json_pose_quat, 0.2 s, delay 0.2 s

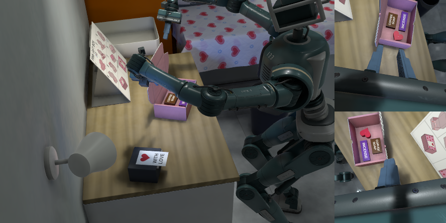R 616 -164 276, 11 58 -81, 99 1 14, 0. L 574 202 257, -1 -64 -77, -100 0 1, 30. Base. Camera 116 1440 1102, 25 -76 -60, -96 -26 -7
{"right": {"position": [0.616, -0.164, 0.276], "rotation": [0.168, -0.655, -0.690, -0.259], "gripper": 0.000}, "left": {"position": [0.574, 0.202, 0.257], "rotation": [0.244, 0.666, -0.664, 0.237], "gripper": 0.030}, "base": [0.000, 0.000, 0.000]}

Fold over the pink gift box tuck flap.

{"right": {"position": [0.632, -0.137, 0.285], "rotation": [0.130, -0.644, -0.699, -0.283]}, "left": {"position": [0.609, 0.144, 0.229], "rotation": [0.276, 0.654, -0.649, 0.274]}}
